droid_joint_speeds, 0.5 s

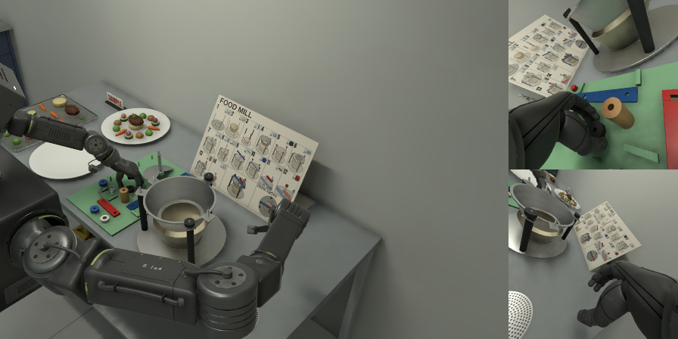R joints 112 71 -123 96 -68 42 153, 533 -339 211, 0 0 -100, 76 65 0, 40, tips 13 14 105, 20 66 105, 5 66 105, -8 34 55, -18 33 50. L joints 67 58 -98 84 101 -27 -31, 539 277 24, 0 0 -100, -71 71 0, 29, tips 13 -18 105, 20 -59 106, 5 -60 105, -9 -33 55, -18 -33 50. Torso joints 840. Base. Camera -152 -809 1063, 62 50 -60, 66 -75 5

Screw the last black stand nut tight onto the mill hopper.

[0.00, 0.00, 0.00, 0.00, 0.00, 0.00, 0.00, 0.51, 0.000, 0.000, 0.000, 0.000, 0.000, 0.000, 0.000, 0.000, 0.000, 0.000, 0.000, 0.000, 0.000, 0.000, 0.000, 0.00, 0.00, 0.00, 0.00, 0.00, 0.00, 0.00, 0.91, -0.001, -0.005, 0.000, 0.000, 0.017, 0.000, 0.001, 0.006, -0.001, 0.000, 0.000, 0.000, 0.000, 0.000, 0.000, 0.000, 0.000, 0.000, 0.000]
